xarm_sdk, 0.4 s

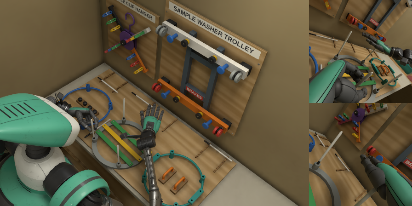R 552 -21 940, 38 25 -89, 73 51 46, 30, tips 55 104 75, 27 143 97, 4 153 102, -18 144 98, -40 122 85. L 348 147 962, -19 -92 -34, -98 17 10, 13, tips 15 -34 124, 24 -61 125, 6 -61 125, -10 -40 63, -21 -40 56. Base. Camera -187 -659 2204, 51 43 -75, 69 -73 6
right.set_servo_cartesian([552.1, -21.3, 940.2, 152.9, 0.6, 124.4])
right.set_gripper_position(264)
right.move_thumb(55.5, 103.5, 74.6)
right.move_index(26.7, 143.4, 96.8)
right.move_middle(4.1, 153.2, 102.2)
right.move_ring(-17.9, 144.4, 97.6)
right.move_little(-39.5, 122.5, 84.8)
left.set_servo_cartesian([348.3, 147.1, 962.1, 164.1, -69.4, -84.7])
left.set_gripper_position(111)
left.move_thumb(15.1, -33.7, 124.0)
left.move_index(23.9, -61.2, 125.4)
left.move_middle(6.2, -61.3, 125.3)
left.move_ring(-9.7, -39.9, 63.0)
left.move_little(-21.5, -39.6, 56.5)
base.move(0.0, 0.0, 0.0)

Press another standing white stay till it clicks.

right.set_servo_cartesian([552.7, -21.7, 939.0, 152.8, 0.4, 124.4])
right.set_gripper_position(262)
right.move_index(26.6, 143.2, 97.1)
right.move_middle(4.0, 153.3, 102.1)
right.move_ring(-18.0, 144.5, 97.5)
left.set_servo_cartesian([351.1, 150.5, 963.6, 164.0, -69.3, -84.6])
left.set_gripper_position(152)
left.move_thumb(15.2, -31.8, 124.3)
left.move_index(24.0, -62.2, 125.6)
left.move_middle(6.2, -63.0, 125.4)
left.move_ring(-9.8, -39.8, 64.9)
left.move_little(-21.6, -39.3, 59.9)
base.move(0.1, 0.0, 0.0)
